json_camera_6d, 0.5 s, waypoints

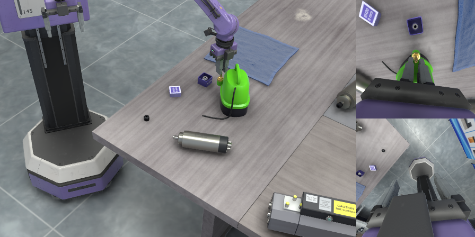R -367 -291 1509, -2 72 70, -95 21 -23, 94. L 172 -195 1831, -2 71 70, 85 -36 38, 15. Camera 2007, 2 -72 -70
{"right": {"position": [-0.367, -0.291, 1.509], "rotation": [0.311, 0.667, -0.677, -0.950, 0.205, -0.234], "gripper": 0.094}, "left": {"position": [0.172, -0.195, 1.831], "rotation": [-0.522, -0.606, 0.601, 0.853, -0.355, 0.383], "gripper": 0.015}}

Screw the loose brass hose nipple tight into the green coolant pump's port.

{"right": {"position": [-0.367, -0.291, 1.509], "rotation": [0.311, 0.667, -0.677, -0.950, 0.205, -0.234], "gripper": 0.094}, "left": {"position": [0.171, -0.188, 1.839], "rotation": [-0.538, -0.597, 0.595, 0.842, -0.367, 0.395], "gripper": 0.015}}
